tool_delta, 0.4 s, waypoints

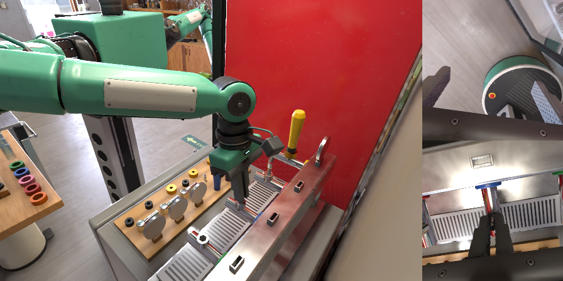R 62 366 354, 14 98 -13, -67 0 -74, 7. L 54 599 1248, 0 100 -1, 2 -1 -100, 110. Base. Camera 1431, 0 55 84, 100 1 0

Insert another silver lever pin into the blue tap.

R499499500500500499519 L500499500 B500500500
